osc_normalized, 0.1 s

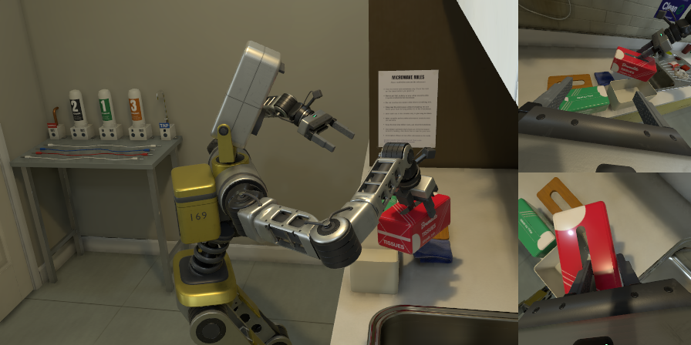R 480 -253 207, 44 26 -86, 57 -82 4, 43. L 383 87 293, 62 -66 -42, -73 -68 0, 110. Base. Camera -122 -1470 881, 15 91 -38, 98 -19 -8

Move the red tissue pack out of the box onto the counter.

[0.060, -0.046, -0.001, 0.009, 0.004, -0.113, 0.26, 0.000, 0.000, 0.000, 0.000, 0.000, 0.000, -1.00, 0.000, 0.000, 0.000]
